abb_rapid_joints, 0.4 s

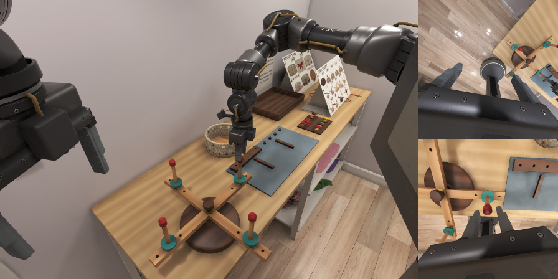R joints 96 40 -114 115 -70 -4 -5, 461 -279 1032, 0 0 -100, -20 -98 0, 36. L joints 134 14 -131 74 -78 48 139, 587 236 1352, 0 0 -100, 0 -100 0, 110. Torso joints 892. Camera 367 357 1552, 25 -78 -58, -96 -28 -5
T_ROB_R: MoveAbsJ [96.3,39.9,-113.7,114.7,-70.2,-3.6,-5.3], vmax, fine, tool0;
T_ROB_R: g_MoveTo 36.0;
T_ROB_L: MoveAbsJ [134.0,14.4,-130.9,73.7,-78.2,47.9,138.6], vmax, fine, tool0;
T_ROB_L: g_MoveTo 110.0;
Set_torso [891.9];

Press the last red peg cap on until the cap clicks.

T_ROB_R: MoveAbsJ [94.1,39.6,-114.2,113.5,-68.9,-5.6,-6.4], vmax, fine, tool0;
T_ROB_L: MoveAbsJ [134.1,14.5,-130.8,73.9,-78.2,47.8,138.7], vmax, fine, tool0;
